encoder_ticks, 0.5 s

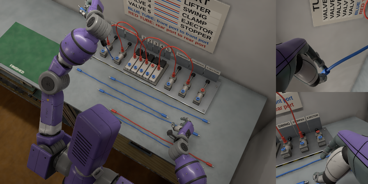R joints 117 79 -92 133 40 -48 119, 524 -203 117, 36 61 -70, 87 -50 0, 22, tips 15 22 124, 15 73 126, 6 43 74, -10 40 66. L joints 169 18 -96 46 51 -100 -17, 587 314 572, 0 88 -48, -100 0 0, 0, tips 12 -38 124, 20 -59 127, 7 -45 63, -11 -43 56. Torso joints 359. Base. Camera 16 -322 1482, 36 25 -90, 52 -86 -3
3385,2949,1001,3558,2498,1499,3405,22,15,22,124,15,73,126,6,43,74,-10,40,66,3967,2248,955,2571,2623,914,1849,0,12,-38,124,20,-59,127,7,-45,63,-11,-43,56,359,0,0,2048

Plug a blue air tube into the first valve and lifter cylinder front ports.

3385,2949,1001,3558,2498,1499,3405,21,15,22,125,16,73,126,6,43,74,-10,40,66,3981,2129,994,2440,2635,878,1846,0,17,-50,120,18,-45,122,7,-46,62,-11,-43,56,359,0,0,2048
